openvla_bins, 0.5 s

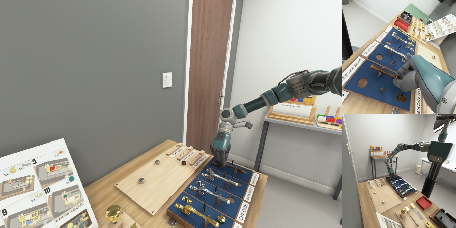R 245 229 721, 10 97 20, -65 21 -73, 1, tips 16 34 124, 16 55 126, 7 45 63, -10 43 56, -22 42 50. Base. Camera 484, 1 -95 -30

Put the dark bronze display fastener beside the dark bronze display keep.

128 128 128 128 128 128 26 127 116 130 126 143 130 128 128 129 128 128 129 128 127 129 128 128 128
